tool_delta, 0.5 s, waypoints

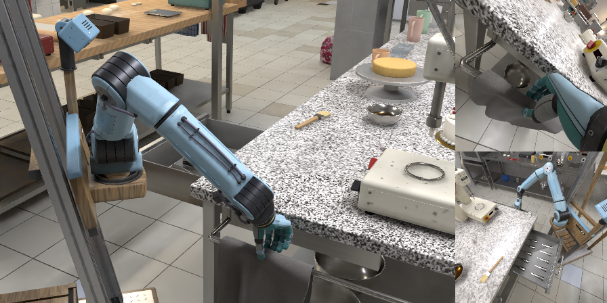R 107 798 1160, 1 100 0, 50 0 86, 27, tips 15 25 125, 21 67 126, 4 67 126, -12 67 122, -28 69 109. Camera 889, 1 42 91, 100 -2 0

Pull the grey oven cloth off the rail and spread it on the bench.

R500500491500500500484t500505500i500494500m500490499r500490500l500490500
